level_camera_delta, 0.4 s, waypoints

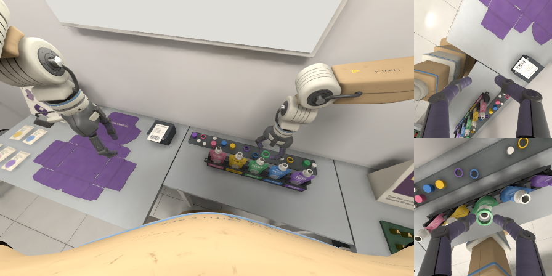R 237 490 269, 0 100 1, 75 1 -66, 28, tips 0 -20 146, 0 25 147. L -277 346 219, 0 100 0, -32 0 95, 40, tips 0 29 146, 0 -28 146. Base. Head 0 55. Camera 686, 0 82 57, 100 0 0

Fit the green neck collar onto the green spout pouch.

R484504477499500500485t500502499i500496499 L500500500500500500501t500501500i500499500 E500500
